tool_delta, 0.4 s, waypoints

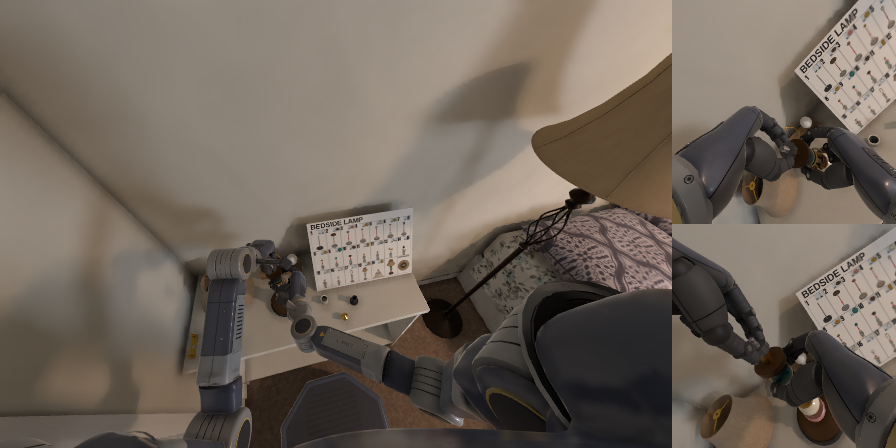R -194 678 335, -81 42 41, 45 0 89, 32, tips 16 23 124, 24 69 125, 6 71 125, -10 43 56, -22 42 51. L -198 611 340, -1 100 -1, -2 -1 -100, 19, tips 12 -28 124, 17 -63 125, 5 -61 124, -10 -42 56, -22 -42 51. Base. Camera 902, 0 77 64, 100 0 0

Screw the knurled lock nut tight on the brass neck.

R500500501500500500485t502520495i498489497m500489497r500500500l501500500 L500500501501500586485t509458479i503524490m501517491r500499499l501500500 B500500500
